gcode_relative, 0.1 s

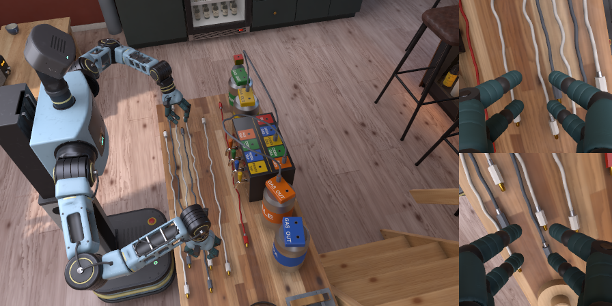R 392 -420 116, 3 6 -100, 93 -36 0, 27, tips 18 -22 131, 19 22 131, -19 22 131, -19 -21 131. L 399 190 119, 21 -32 -92, -93 23 -29, 27, tips 18 21 131, 19 -22 131, -19 -21 131, -19 21 131. Base. Camera 399 -929 1206, 11 63 -77, 98 -21 -3

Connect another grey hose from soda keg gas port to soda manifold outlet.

T1 G91 G1 X0.9 Y-7.6 Z-9.2 A-0.4 B0.1 C4.2 S27.3
T2 G91 G1 X-0.8 Y0.1 Z-10.1 A3.4 B2.9 C3.4 S26.8
